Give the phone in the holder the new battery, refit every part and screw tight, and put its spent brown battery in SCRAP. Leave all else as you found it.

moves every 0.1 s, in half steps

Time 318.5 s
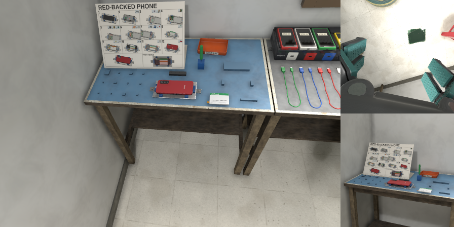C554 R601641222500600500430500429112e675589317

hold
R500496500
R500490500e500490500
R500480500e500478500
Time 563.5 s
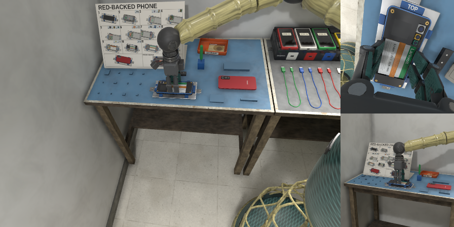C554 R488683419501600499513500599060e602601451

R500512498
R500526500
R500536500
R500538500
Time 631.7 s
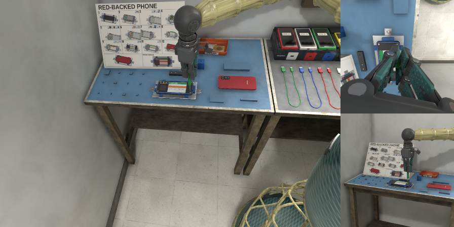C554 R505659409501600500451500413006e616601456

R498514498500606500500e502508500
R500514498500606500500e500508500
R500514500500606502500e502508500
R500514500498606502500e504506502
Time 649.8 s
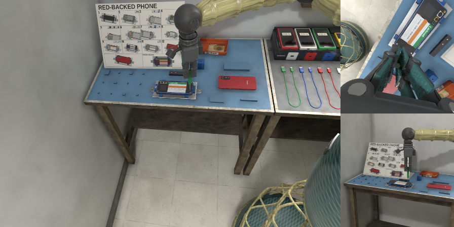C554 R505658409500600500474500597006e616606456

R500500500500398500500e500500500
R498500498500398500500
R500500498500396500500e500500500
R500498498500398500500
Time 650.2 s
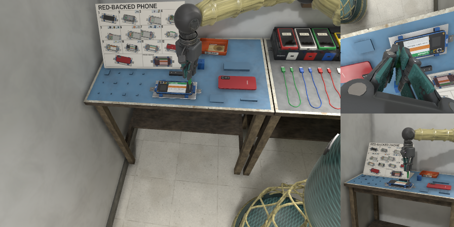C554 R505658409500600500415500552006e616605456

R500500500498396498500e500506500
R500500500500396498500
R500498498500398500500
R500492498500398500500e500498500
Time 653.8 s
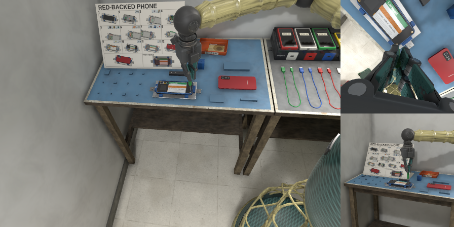C554 R505659409501600500594499535006e615609456

R498514500500604502500e504514500
R498514500500604502500e504512500
R498512500500602502500e504512500
R498504500500570502500
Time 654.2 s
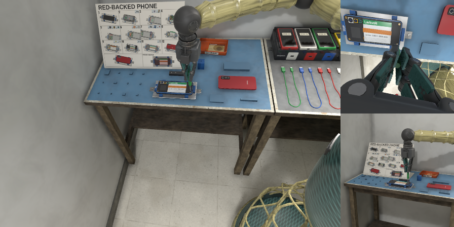C554 R505659409501600500595499470006e615610456

R500492500
R500488500500474500500
R502490500500428500500
R500494500500404500500e500498500
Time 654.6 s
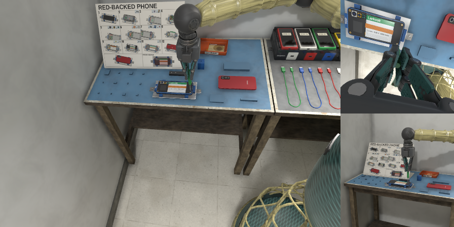C554 R505658409501600500600499492006e616608456

R500494500498398500500
R500494500498398500500
R500490500500398500500e500496500
R500492498500412500500
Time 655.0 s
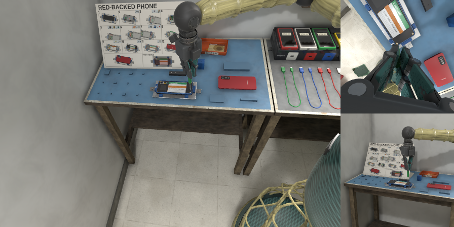C554 R505656409501600500579500562006e616607456

R500496498500448500500
hold
hold
R498510500
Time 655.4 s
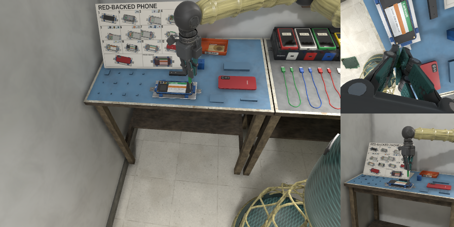C554 R505656409501600500569500572006e616607456

R496520500
hold
hold
R500500498
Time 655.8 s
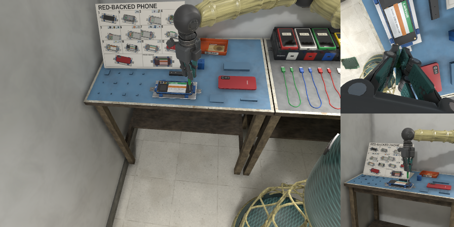C554 R505658409501600500569500572006e616608456

hold
hold
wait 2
R502502498
R500508498
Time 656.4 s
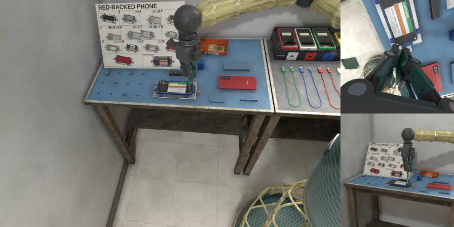C554 R505659409501600500569500572006e616608456

R500514500
R500510500
hold
hold
R500514500
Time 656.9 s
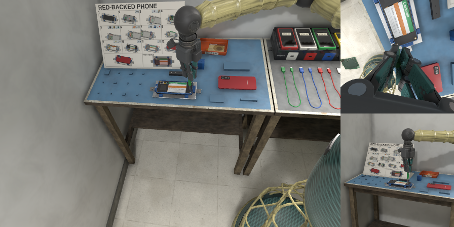C554 R505659409501600500569500572006e616608456

R500516500500506500500
R500516500500542500500e502512500
R500516500500580500500e502514500
R500516500500598500500e498516498
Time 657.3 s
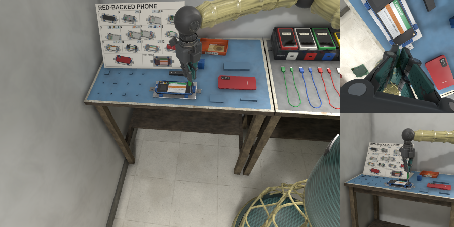C554 R505659409500600500587500549006e616609456

R500516500500602500500e498516498
R500516500500604500500
R500516500500604500500
R500506500498586500500e502506500
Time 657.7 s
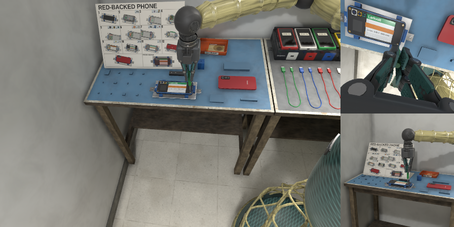C554 R505659409500600500599500485006e616610456

R500486500498546498500
R500474500
R500478500500502500500
R500492498
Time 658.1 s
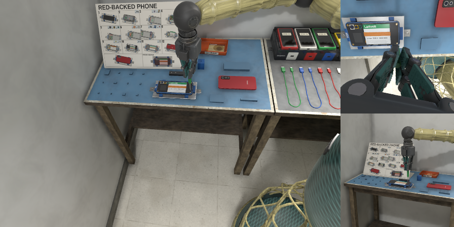C554 R505656409501600499590499457006e616609456

hold
hold
hold
R500500498500458500500e500502500
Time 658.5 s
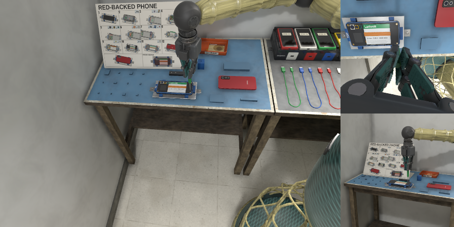C554 R505656409501600499590499457006e616608456

R500500500500416500500
R500500500500400500500e500498500
R500498500500398500500
R500500498500398500500e500500500
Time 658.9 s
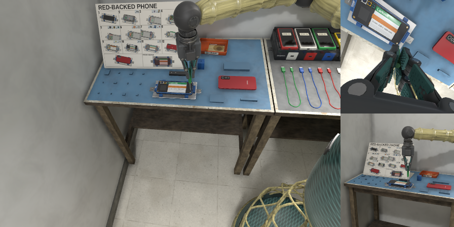C554 R505656409501600500597499523006e616608456

R498500498500398500500
R500500500500418500500e500500500
R500498500500456500500
hold
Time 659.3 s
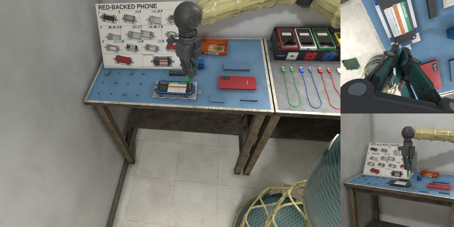C554 R505656409501600500570499572006e616608456

hold
R498510500
R498520500
hold
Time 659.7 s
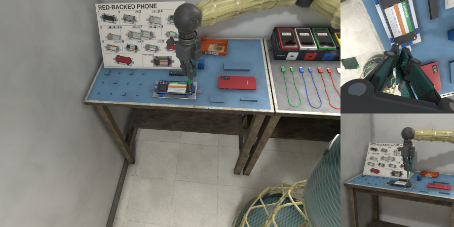C554 R505658409501600500569499572006e615609456

R500504500
hold
hold
R500500498
R500502496
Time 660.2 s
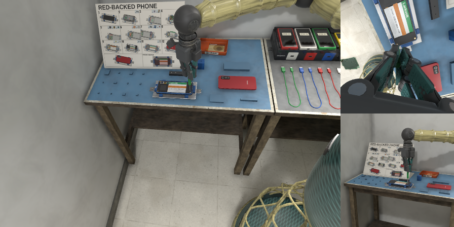C554 R505659409501600500569499572006e616609456

R500508496
R500514498
hold
hold
R498514502
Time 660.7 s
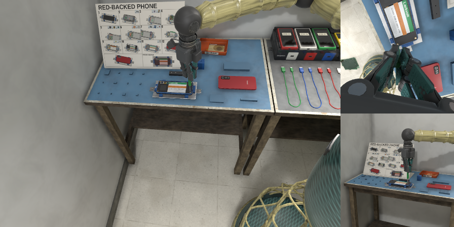C554 R505659409501600500569499572006e616609456

R500516502498506500500
R500518500500542500500
R500518500500580500500e502510500
R500518500500598500500e498516498
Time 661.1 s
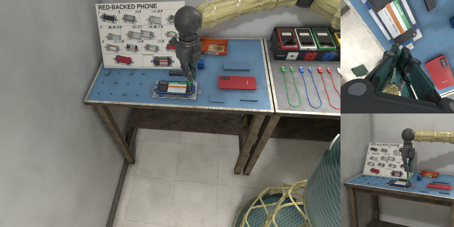C554 R505659409500600500587500549006e616609456

R500518500500604500500e498516498
R500518500500604500500e502510500
R500518502500604498500e502514500
R500508502500586498500
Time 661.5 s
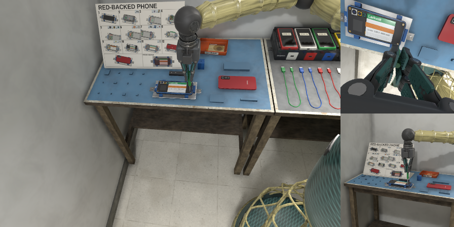C554 R505659409500600500597500475006e616611456

R500488500500546498500
R500476500
R500478498
hold
